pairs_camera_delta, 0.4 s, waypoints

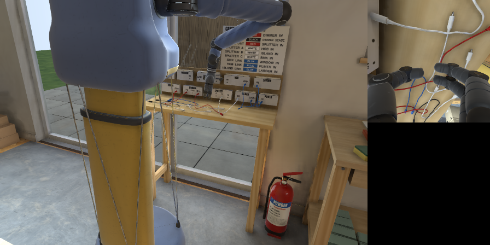R 164 -175 1697, -12 92 37, -16 35 -92, 20, tips 0 -22 159, 15 21 160, -15 21 160. Camera 1377, 1 -93 -37

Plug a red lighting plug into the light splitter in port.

position x=+19 y=+16 z=-36 rotation rx=+0.5 ry=-27.9 rz=-10.4 grip=-1 thumb thumb_x=+0 thumb_y=+0 thumb_z=+0 index index_x=+0 index_y=+0 index_z=+0 middle middle_x=+0 middle_y=+0 middle_z=+0
